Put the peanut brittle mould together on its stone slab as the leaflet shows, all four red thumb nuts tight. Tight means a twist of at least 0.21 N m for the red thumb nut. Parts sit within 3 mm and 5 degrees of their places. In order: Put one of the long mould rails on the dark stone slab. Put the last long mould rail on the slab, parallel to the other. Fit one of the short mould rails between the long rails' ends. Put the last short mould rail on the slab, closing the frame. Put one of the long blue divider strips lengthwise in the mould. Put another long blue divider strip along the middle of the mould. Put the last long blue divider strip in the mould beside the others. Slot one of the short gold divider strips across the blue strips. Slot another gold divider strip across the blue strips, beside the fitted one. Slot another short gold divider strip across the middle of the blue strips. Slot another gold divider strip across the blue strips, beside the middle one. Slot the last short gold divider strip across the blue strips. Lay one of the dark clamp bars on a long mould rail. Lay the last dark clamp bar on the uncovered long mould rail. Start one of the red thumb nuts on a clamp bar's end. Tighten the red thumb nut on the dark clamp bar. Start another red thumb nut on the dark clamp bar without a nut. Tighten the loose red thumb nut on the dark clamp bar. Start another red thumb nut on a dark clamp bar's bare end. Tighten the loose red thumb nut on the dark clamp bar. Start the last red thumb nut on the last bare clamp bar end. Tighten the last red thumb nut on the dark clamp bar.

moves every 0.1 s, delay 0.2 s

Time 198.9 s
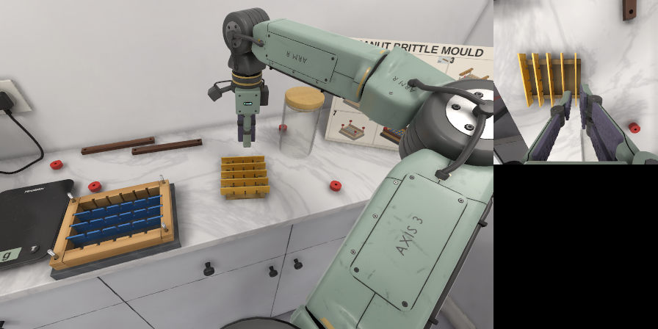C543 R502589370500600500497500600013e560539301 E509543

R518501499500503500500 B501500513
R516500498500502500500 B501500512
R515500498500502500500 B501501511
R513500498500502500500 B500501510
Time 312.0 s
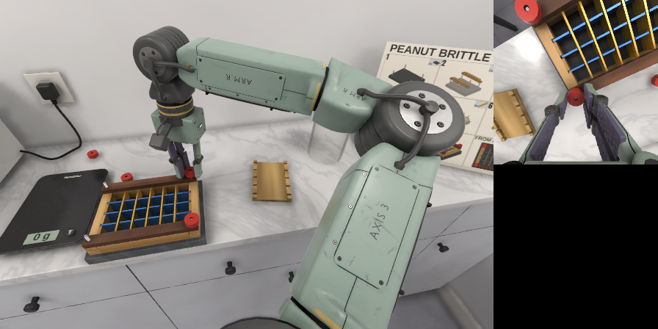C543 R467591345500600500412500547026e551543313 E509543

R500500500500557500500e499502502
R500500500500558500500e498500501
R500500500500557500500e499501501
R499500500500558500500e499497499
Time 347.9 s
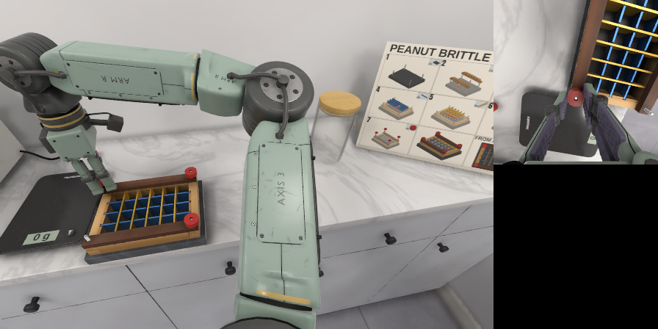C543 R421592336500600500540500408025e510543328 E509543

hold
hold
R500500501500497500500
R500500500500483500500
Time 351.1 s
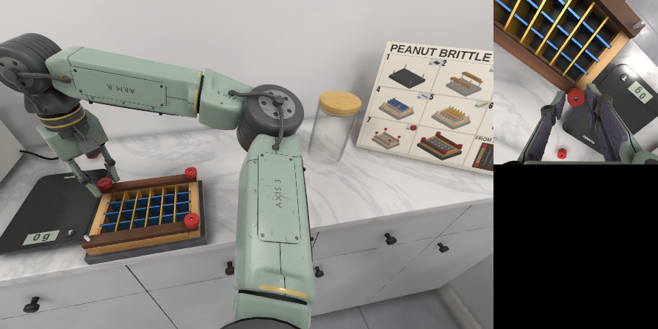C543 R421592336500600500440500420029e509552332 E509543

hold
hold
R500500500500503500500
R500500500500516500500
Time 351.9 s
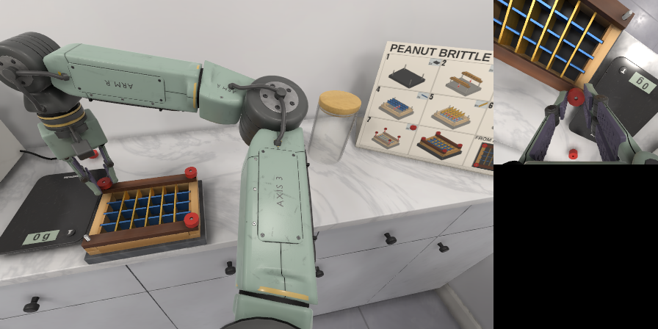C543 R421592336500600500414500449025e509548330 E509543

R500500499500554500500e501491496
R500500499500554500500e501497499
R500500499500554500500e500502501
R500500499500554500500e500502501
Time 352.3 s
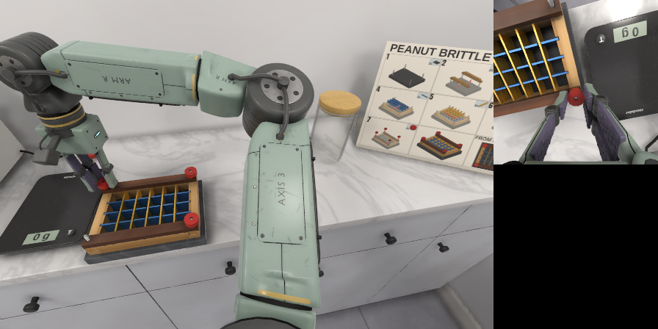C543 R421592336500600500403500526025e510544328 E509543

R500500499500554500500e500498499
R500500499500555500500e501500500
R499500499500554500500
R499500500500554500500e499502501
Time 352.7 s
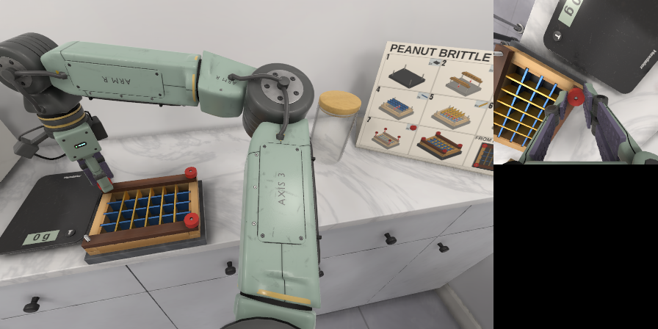C543 R421592336500600500451500587025e510544328 E509543

R499500500500553500500
R499500500500550500500e500500500
R499500500500545500500e499505502
R499500500500536500500
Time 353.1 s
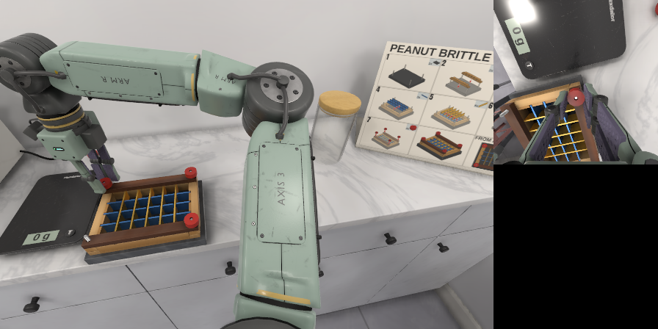C543 R421592336500600500526500597025e510543328 E509543

R499500500500530500500
R499500500500526500500
R499500500500525500500e500502501
R499500500500525500500e500509504
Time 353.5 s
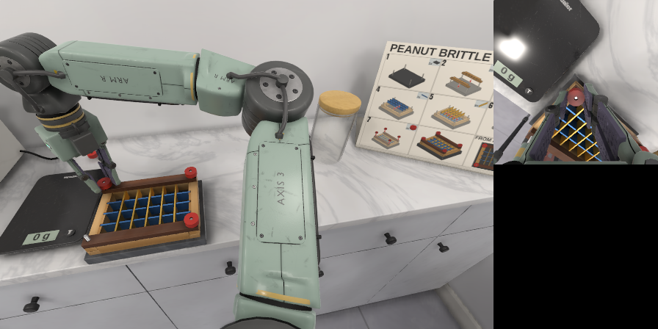C543 R421592336500600500566500575026e510542328 E509543

R500500500500525501500
R500500500500525500500
R500500500500525500500e500495498
R500500500500525500500e499504502
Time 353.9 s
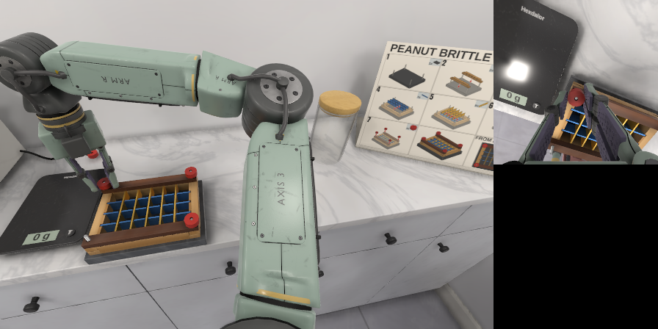C543 R421592336500600500589500546026e510543328 E509543

R500500499500525500500e499509504
R500500499500525500500
R499500499500524500500
R499500499499525500500
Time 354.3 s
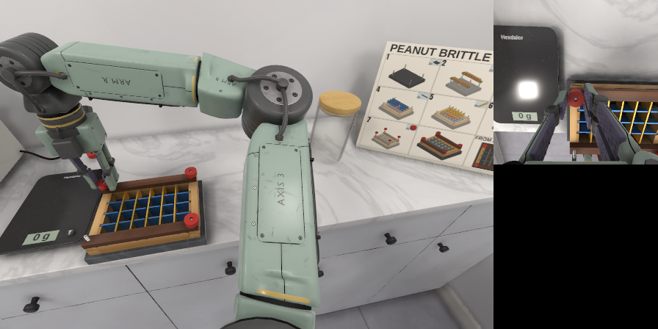C543 R421592336500600501599500512026e510544328 E509543

R499500499499525500500e499500500
R499500499500526500500e499507503
R499500500500524500500
R500500501500515500500
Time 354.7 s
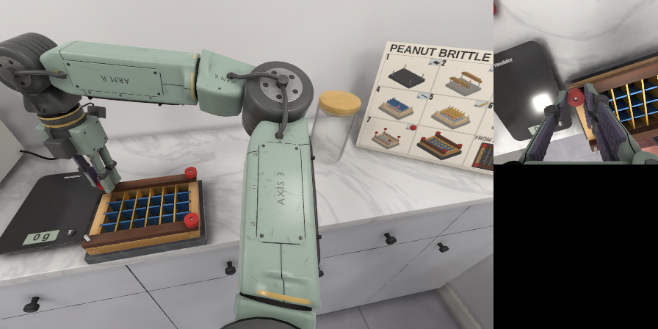C543 R421592336500600500597500477026e510544328 E509543

R500500500500506500500
hold
hold
R500500500500500500514
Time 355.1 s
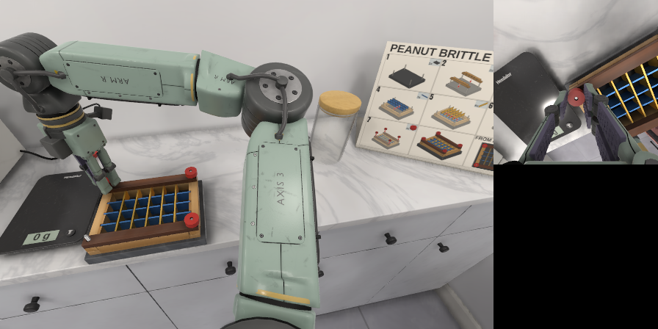C543 R421592336500600500593500464026e510543328 E509543

hold
hold
hold
hold
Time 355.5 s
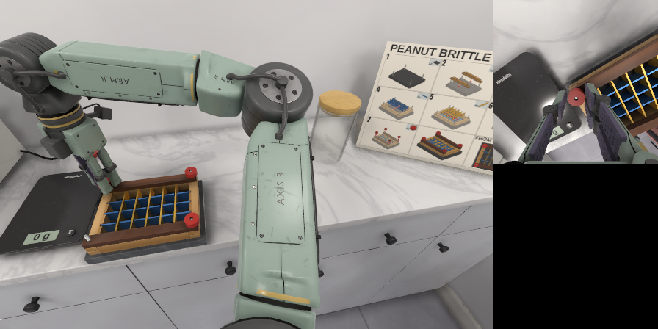C543 R421592336500600500593500464038e510543328 E509543

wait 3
R500495500
R499488501
R496483505500498500500
R491482511500494500500
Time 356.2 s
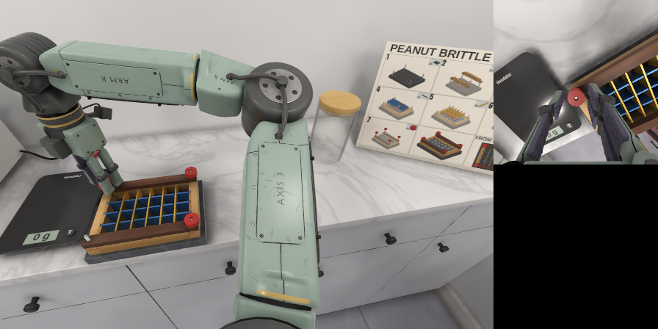C543 R421590336500600500593500464040e509542328 E509543

R485488519500483500500
R480495525501470499500
R479500526501462499500
R481501524502458500500
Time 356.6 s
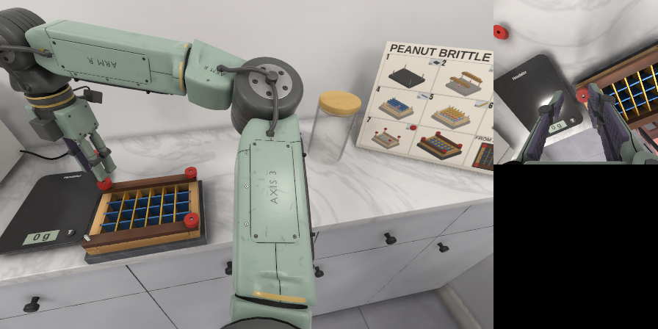C543 R416584342500600500598500481040e501543328 E509543

R482501524502457500500
R482501523502457500500
R481501523502457501500
R481500524502456501500
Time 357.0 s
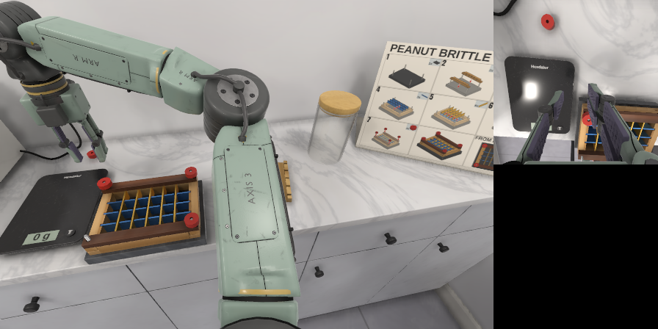C543 R408584353501600502592499540040e490547329 E509543

R482500524502456501500
R481501523503456501500
R481502523502457502500
R482503523502457502500
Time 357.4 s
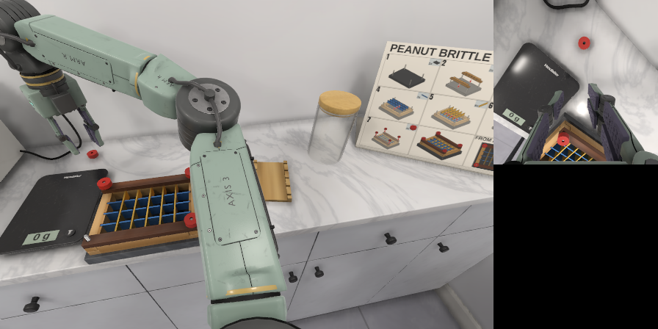C543 R400584363498600503549499587040e480550328 E509543

R482506524502457502500
R481511523502459502500
R482521522501467501500
R484529519501477501500
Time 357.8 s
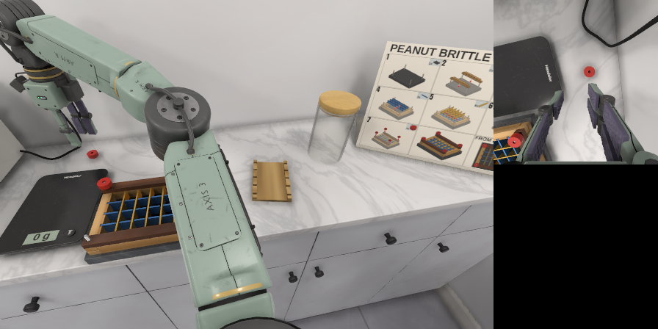C543 R392586372494600502488498599040e467553325 E509543

R490530513501487501500
R495523507
R499512503
hold
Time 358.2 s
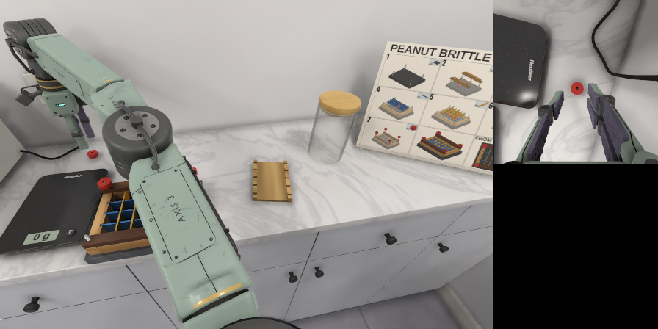C543 R387597379492600499460497592040e458559322 E509543

R500501500
hold
hold
R499502500501496500500
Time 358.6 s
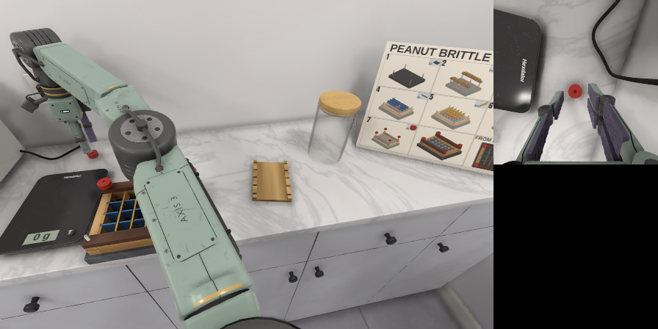C543 R387599379492600500460497592040e459559323 E509543

R499504500501491500500
R500510500501488500500
R501515500501488500500
R501517500501492500500
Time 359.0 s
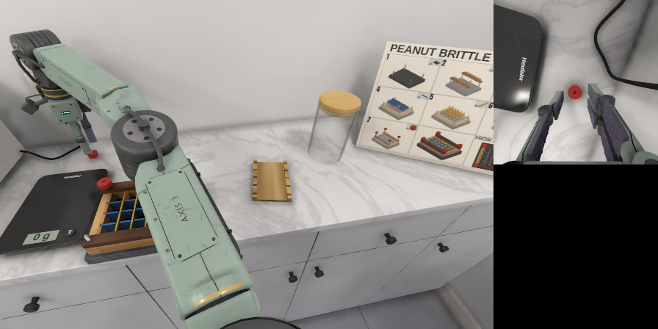C543 R387600379492600501453496588040e460560324 E509543

R500513500500497500500
R500508500
R500503500
hold
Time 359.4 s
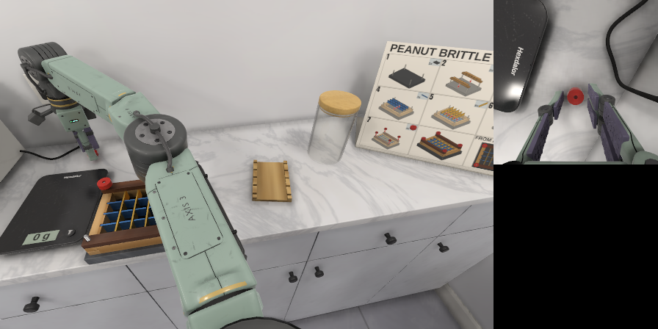C543 R387607379492600501445495583040e462563325 E509543

R500500500500500500460
hold
hold
hold
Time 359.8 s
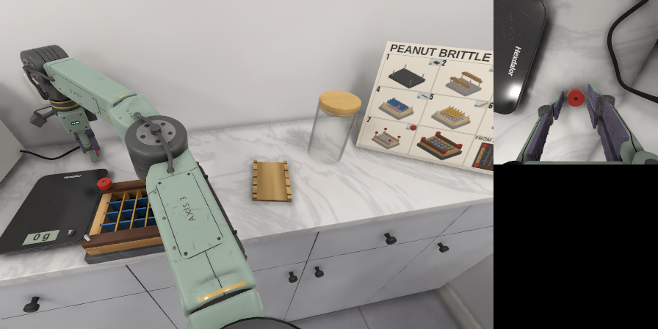C543 R387607379492600500445495583035e462563325 E509543

hold
hold
hold
hold
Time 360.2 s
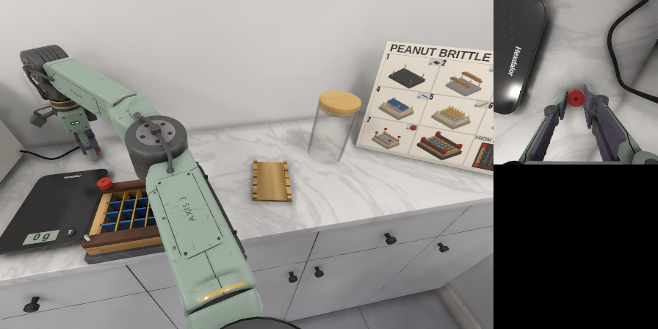C543 R387607379492600500445495583026e462563325 E509543

R500489500
R501477498
R505463491500499500500
R509455482500495500500
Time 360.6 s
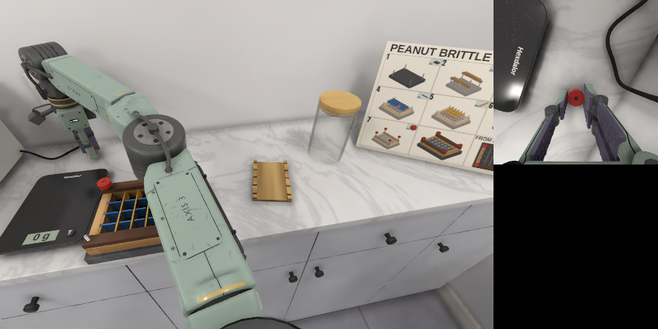C543 R387602379492600500445495583026e462561324 E509543

R514458473500484500500
R518468467499473499500
R519480465499465499500
R519488465499459499500
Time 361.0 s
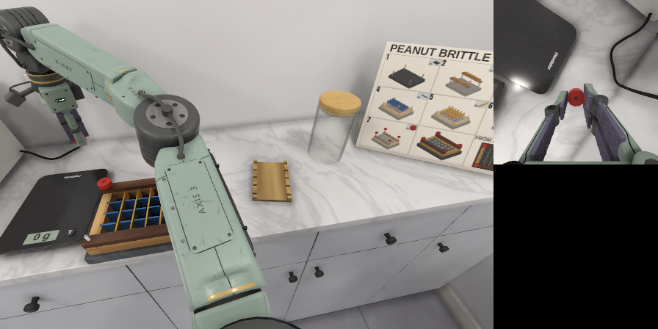C543 R392586369492600500428495569026e472553327 E509543

R518493465499457499500
R518496464498456499500e523497505
R519499464498457499500e523497504
R519500466499458499500e522494502
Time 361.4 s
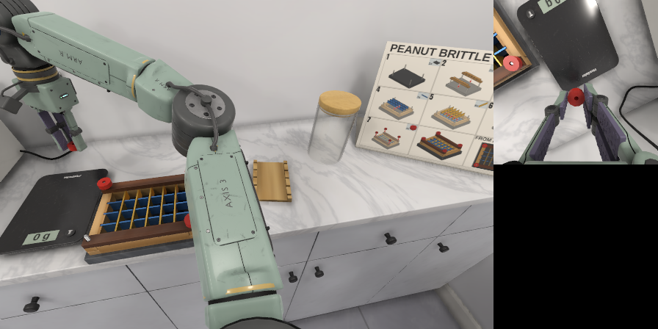C543 R400582354495600496401495515025e484552330 E509543

R519501466499457499500e521493501
R519501464499456499500e518497501
R518500465499457499500e515499501
R518500465499457499500e515494499
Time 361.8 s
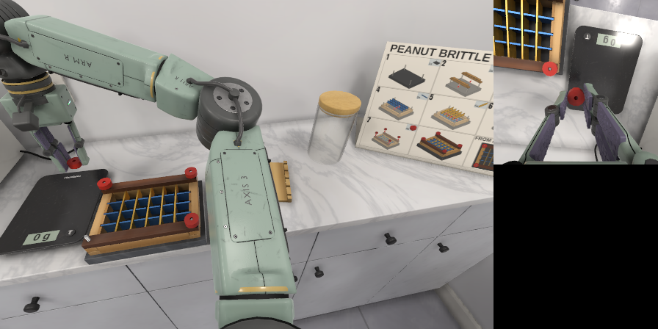C543 R408582339499600494411497455025e493549331 E509543

R519500465499457499500e514495499
R519501464500457499500
R518501464500458499500
R519500463499459499500
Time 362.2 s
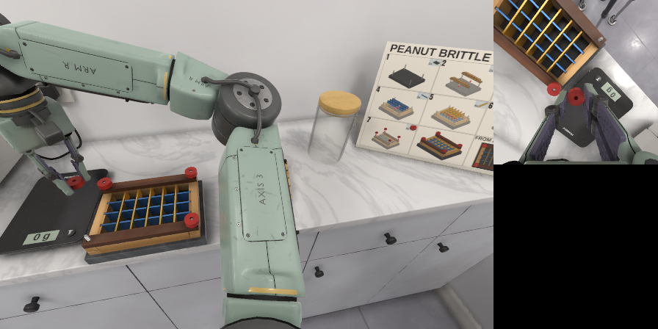C543 R416582324504600496454498411025e500548330 E509543

R521501460499465500500
R522503460499474500500
R515510471499485499500
R507516486e507500500
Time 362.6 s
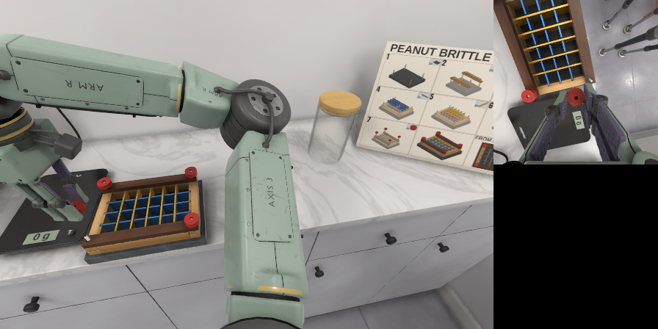C543 R425582308506600499502499400025e503552332 E509543

R502513495e506496499
hold
hold
hold
